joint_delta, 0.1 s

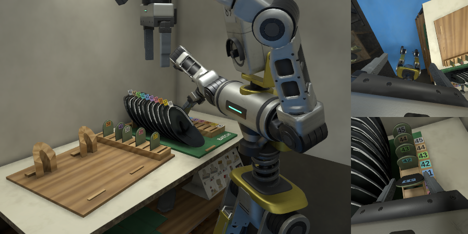R joints 151 65 67 92 111 68 -117, -49 -739 141, 33 -58 -75, -87 -50 0, 72. L joints 156 6 -130 55 157 -111 37, 395 84 532, 0 0 -100, 0 -100 0, 110. Torso joints 458. Base. Camera 618 788 628, -34 -89 -31, -93 36 1

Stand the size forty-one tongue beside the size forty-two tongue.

R501503503499502497497490 B500500500
